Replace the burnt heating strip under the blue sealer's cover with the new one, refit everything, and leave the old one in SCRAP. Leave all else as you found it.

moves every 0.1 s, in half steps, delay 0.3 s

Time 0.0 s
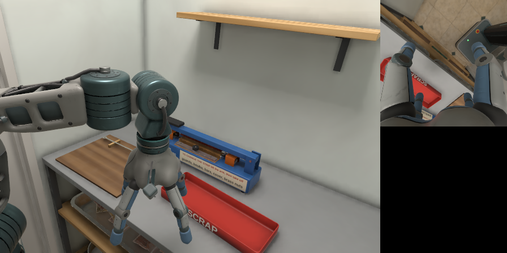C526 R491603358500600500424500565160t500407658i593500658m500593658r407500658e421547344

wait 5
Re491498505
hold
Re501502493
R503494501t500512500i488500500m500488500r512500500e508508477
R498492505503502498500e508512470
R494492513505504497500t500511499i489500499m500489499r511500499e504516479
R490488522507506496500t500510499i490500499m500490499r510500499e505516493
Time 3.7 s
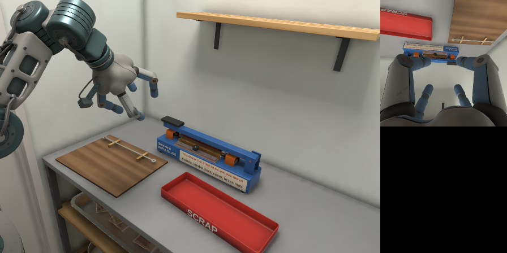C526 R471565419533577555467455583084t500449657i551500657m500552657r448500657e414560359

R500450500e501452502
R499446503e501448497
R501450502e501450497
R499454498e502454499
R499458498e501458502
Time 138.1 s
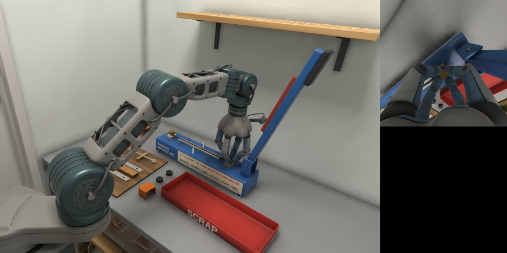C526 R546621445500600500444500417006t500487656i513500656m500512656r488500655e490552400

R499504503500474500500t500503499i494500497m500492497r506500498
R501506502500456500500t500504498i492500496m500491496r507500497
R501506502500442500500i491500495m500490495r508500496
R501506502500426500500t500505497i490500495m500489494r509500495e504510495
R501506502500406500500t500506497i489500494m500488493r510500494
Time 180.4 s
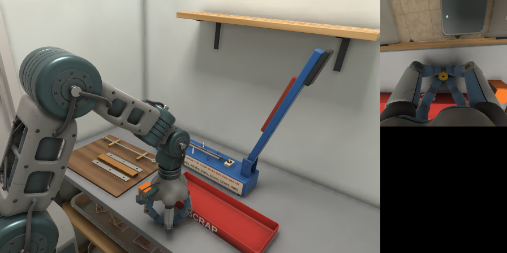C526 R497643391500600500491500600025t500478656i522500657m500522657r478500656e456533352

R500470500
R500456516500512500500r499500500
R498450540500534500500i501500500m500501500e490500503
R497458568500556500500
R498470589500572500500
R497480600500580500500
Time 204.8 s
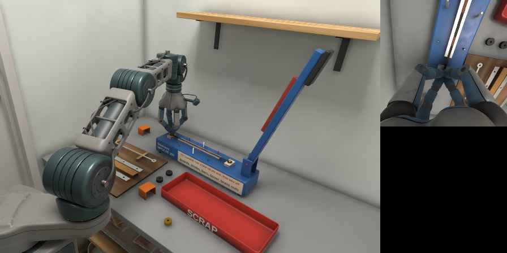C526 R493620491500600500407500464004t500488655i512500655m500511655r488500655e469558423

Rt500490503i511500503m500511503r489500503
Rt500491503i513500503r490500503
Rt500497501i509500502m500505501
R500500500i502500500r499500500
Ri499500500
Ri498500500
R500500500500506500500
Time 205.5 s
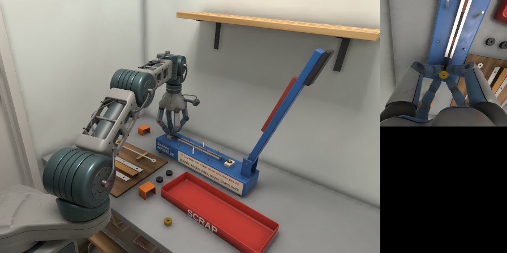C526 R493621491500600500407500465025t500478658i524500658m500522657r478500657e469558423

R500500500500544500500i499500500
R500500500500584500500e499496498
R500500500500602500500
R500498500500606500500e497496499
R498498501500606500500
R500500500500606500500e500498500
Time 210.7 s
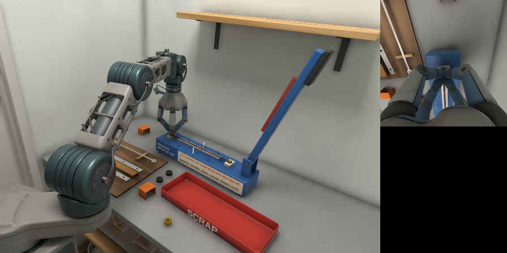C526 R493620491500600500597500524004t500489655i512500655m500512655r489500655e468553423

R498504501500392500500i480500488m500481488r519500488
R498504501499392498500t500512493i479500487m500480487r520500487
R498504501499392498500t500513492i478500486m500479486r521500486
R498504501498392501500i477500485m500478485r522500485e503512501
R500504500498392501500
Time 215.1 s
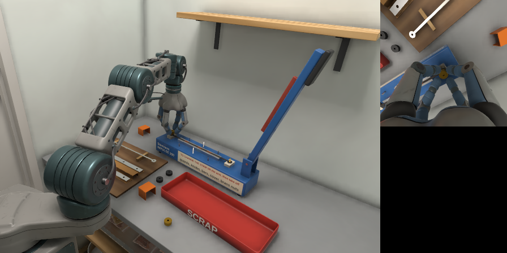C526 R493621491500600500562500579025t500478657i522500658m500522658r478500658e468555423

R502500499500540500500
R500500500500510500500
hold
hold
Rt500505500i494500500m500495500r505500500
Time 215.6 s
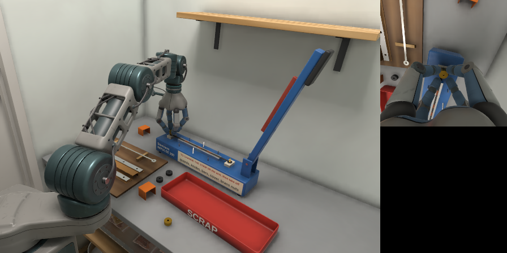C526 R493621491500600500595500532025t500478657i522500658m500522658r478500658e468554423

hold
Rt500505500i494500500m500494500r505500500
Rt500503500m500494500r506500500
Rt500505497i491500495m500491495r509500495
Rt500505497m500492495r508500495
hold
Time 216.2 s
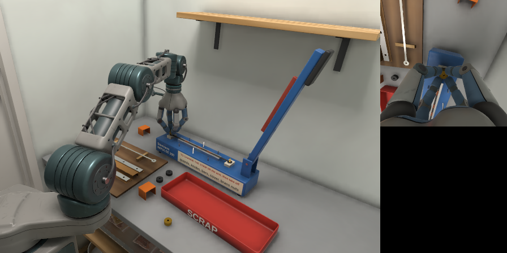C526 R493621491500600500595500532016t500483658i517500658m500518658r482500658e468554423

Rt500503499i494500498m500495498r505500498
R500504500500476500500t500503499i495500498m500495498r505500498
R500504500500434500500t500504498i494500497m500494497
R500504500500404500500t500504498i493500497m500493497r507500497
R500504500500394500500t500505498i492500496m500492496r508500496e503512498
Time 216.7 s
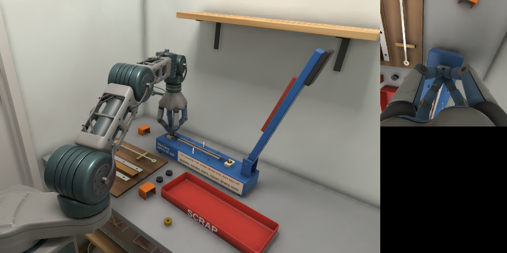C526 R493620491500600500594500534006t500487656i511500655m500512655r488500655e468554423

R500504500500392500500i491500495m500491495r509500495
R500504500500392500500t500505497i489500494m500490494r510500494
R500504500497392499500t500506497i488500494m500489494r511500494
R500504500499392498500t500507496i487500493m500488493r512500493
R500504500500390500500i486500492m500487492r513500492
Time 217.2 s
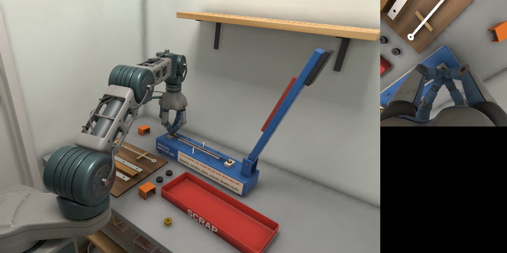C526 R493620491500600501534499594004t500488655i511500655m500511655r488500655e469555423

R500504500500390500500t500508495i485500491m500486491r514500491e503512501
R500504500500392500500t500501500i496500498m500496498r504500498
R500504500500392500500t500508496i485500492m500486492r514500492
R500504500500392500500t500514492i476500484m500476485r524500485
R500504500500392500500t500514491
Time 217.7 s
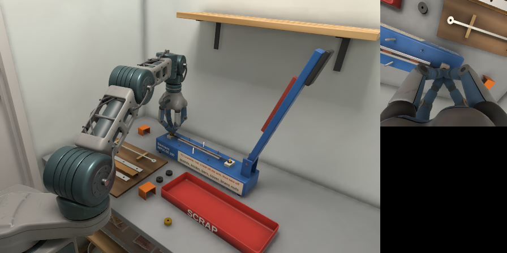C526 R493620491500600500439500579003t500488655i511500655m500511655r488500655e469557423

R500504500500392500500m500477484e498504501
R500504500499392498500
R498504501499414498500
R500504500500456500500
hold
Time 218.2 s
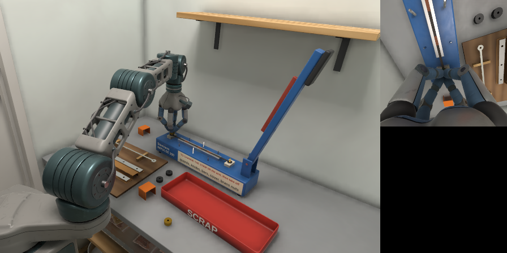C526 R493620491500600500400500493003t500489655i511500655m500511655r489500655e469558423

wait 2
Rt500512493i479500486m500480486r521500486
Rt500503497i491500494m500491494r509500494
Rt500493502i506500501m500506501r495500501
Rt500490503i511500503m500511503r489500503
Rt500491503i511500503
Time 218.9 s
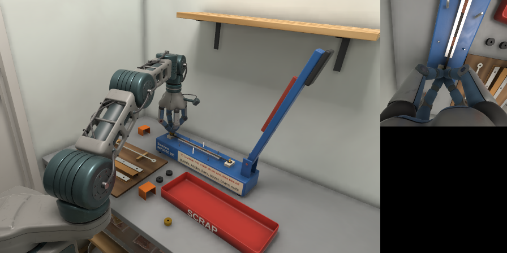C526 R493620491500600500407500464003t500488655i511500655m500511655r489500655e469558423

Ri508500502m500508502r490500502
Rr496500501
Ri501500500m500501500r499500500
hold
Rr501500500
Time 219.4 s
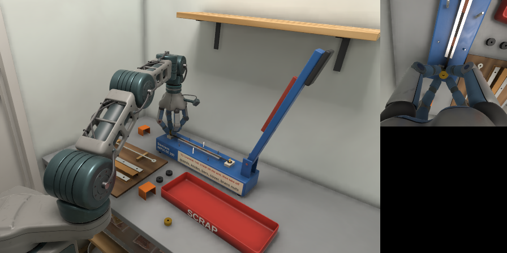C526 R493621491500600500407500464025t500478658i522500658m500522658r477500658e469558423

R500500500500524500500
R500500500500566500500
R500500500500596500500
R500500500500606500500e499500498
R500500500500606500500
R500500500500606500500
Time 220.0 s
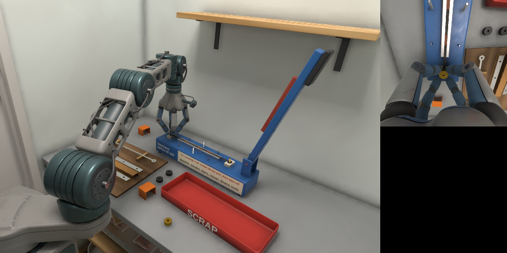C526 R493621491500600500400500505025t500478658i522500657m500522658r478500658e468557423

R498500501500606500500
R500502500500606500500
R500500500500606500500
R500500500500606500500
R500500500500606500500
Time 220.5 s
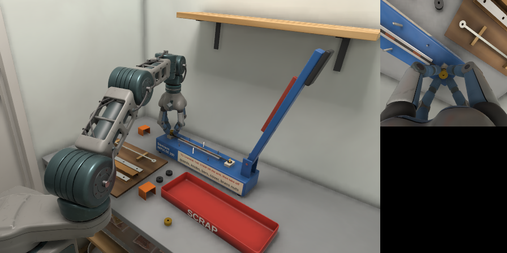C526 R493621491500600500449500586025t500478658i522500657m500522658r478500658e468556423

R500500500501606502500
R500500500501606502500
R502500499500606500500e500498500
R500498500500606500500
R500498500500608500500
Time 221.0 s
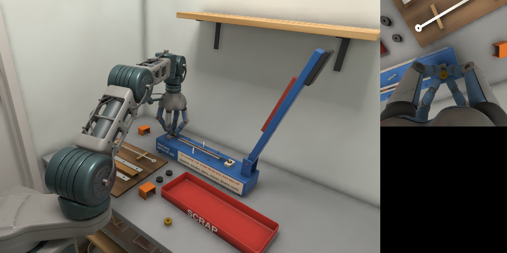C526 R493621491500600500544500590025t500478658i522500657m500522658r478500658e468555423

R500500500500608500500
R500502500500606500500
R500500500500606500500e501500502
R500498500500606500500
R500500500500606500500
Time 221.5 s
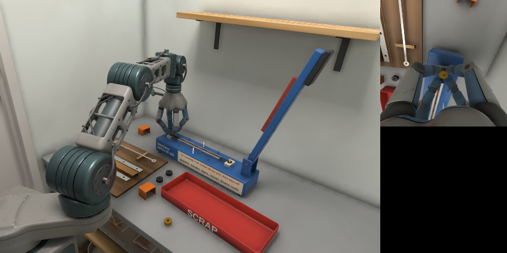C526 R493621491500600500599500511025t500478658i522500657m500522658r478500658e467553424

R500500500502606499500
R500500500502606499500
R499500498500606500500e500498500
R500500500500606500500
R502500499500608500500
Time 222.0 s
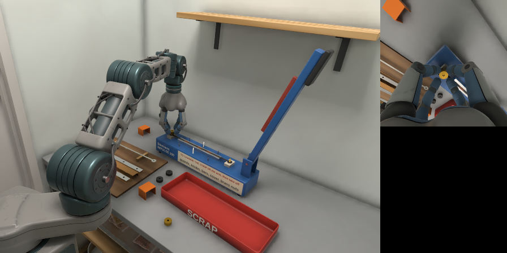C526 R493621491500600500564500423025t500478658i522500657m500522658r478500658e467552424

R500498500500584500500
R500500500500540500500
R500500500500510500500
hold
hold
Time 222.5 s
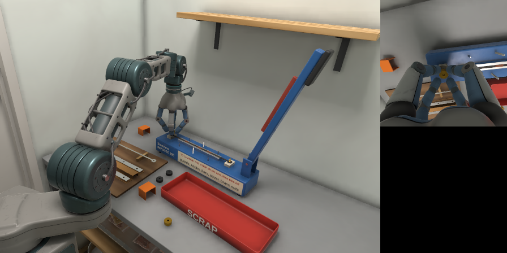C526 R493621491500600500492500400025t500478658i522500657m500522658r478500658e467550424

Rt500505500i490500500m500495500r505500500
hold
Rt500506500i495500500m500495500r505500500
Rt500501499m500498499r502500499
Rt500505497i490500495m500492496r509500495
hold
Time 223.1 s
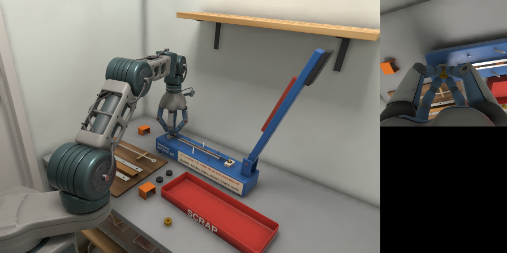C526 R493621491500600500492500400018t500482658i517500659m500519658r481500658e467550424

Ri490500495r507500497
hold
R498504501500476500500t500502499m500496498r504500499
R498504501500434500500t500503499i494500497m500496498r505500498e502508499
R500504500500404500500i493500496m500495497r505500497
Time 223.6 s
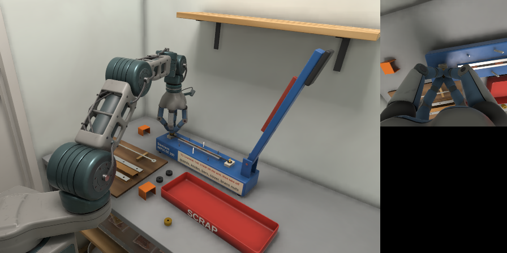C526 R493620491500600500492500400007t500487655i512500656m500513655r487500655e467550424

R500504500500394500500t500504499i492500496m500494497r506500497
R500504500500392500500t500504498i490500495m500493496r508500496
R500504500498392501500t500505497i489500494m500492495r509500495e504512500
R500504500498392501500t500505497i488500494m500490495r510500495
R500504500500392500500t500506497i487500493m500489494r511500494
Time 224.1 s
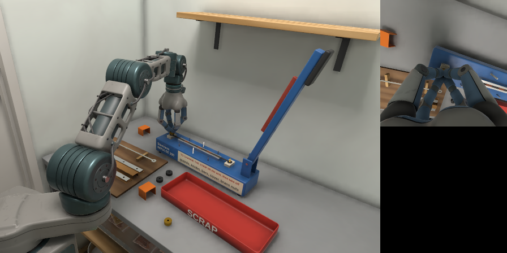C526 R493620491500600501558500419005t500488655i511500655m500512655r488500655e467551423

R500504500500392500500t500506496i486500492m500488493r512500493
R500504500500392500500t500507496i485500491m500487493r513500492e504512500
R500504500500392500500t500508496i484500491m500486492r514500492
R500504500500392500500t500509495i483500490m500485491r516500491
R500504500498392501500i482500489m500484490r517500490
